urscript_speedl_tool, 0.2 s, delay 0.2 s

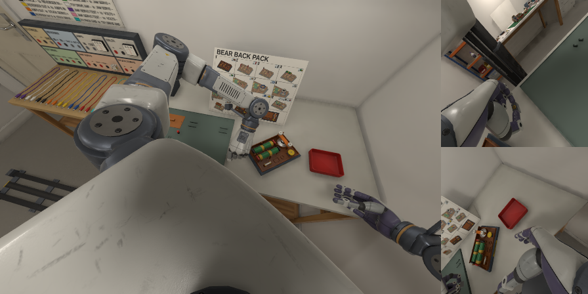R 381 486 101, -74 41 53, 66 60 45, 96, tips 15 -12 123, 21 106 124, 4 106 125, -13 107 122, -28 104 102. L 58 573 281, -5 99 -9, 46 10 88, 9, tips 18 -30 107, 18 -63 108, 6 -45 62, -10 -42 56, -22 -41 51. Base. Head 47 60. Camera 631, 0 87 49, 100 0 0

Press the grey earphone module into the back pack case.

speedl(in_tool([0.000, 0.000, 0.000, 0.00, 0.00, 0.00]), a=5) # right
rq_move(0) # right
set_thumb([0.000, 0.000, 0.000]) # right
set_index([0.000, 0.000, 0.000]) # right
set_middle([0.000, 0.000, 0.000]) # right
set_ring([0.000, 0.000, 0.000]) # right
set_little([0.000, 0.000, 0.000]) # right
speedl(in_tool([-0.214, 0.166, -0.041, 0.02, 0.10, 0.88]), a=5) # left
rq_move(255) # left
set_thumb([0.000, 0.000, 0.000]) # left
set_index([0.000, 0.000, 0.000]) # left
set_middle([0.000, 0.000, 0.000]) # left
set_ring([0.000, 0.000, 0.000]) # left
set_little([0.000, 0.000, 0.000]) # left
set_base([0.000, 0.000, 0.00])
set_head([0.00, 0.00])
